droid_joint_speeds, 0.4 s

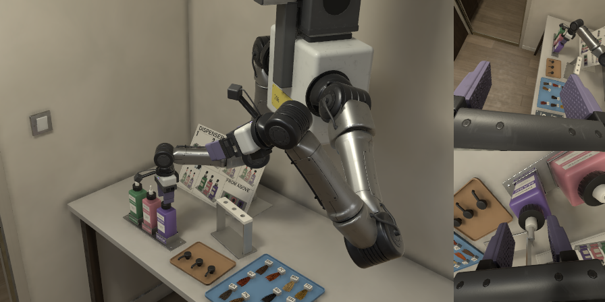R joints 0 3 18 91 3 -91 154, 380 -372 202, 1 0 -100, 13 -99 1, 46. L joints 21 58 23 125 -70 88 -14, 389 354 779, 43 -75 -51, -86 -51 3, 94. Torso joints 762. Base. Camera 744 1351 1313, -29 -84 -46, -95 33 1

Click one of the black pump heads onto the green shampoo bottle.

[-0.24, -0.19, -0.03, 0.51, 0.06, 0.08, -0.07, 0.51, 0.00, 0.00, 0.00, 0.00, 0.00, 0.00, 0.00, 0.00, 0.000, 0.000, 0.000, 0.000]
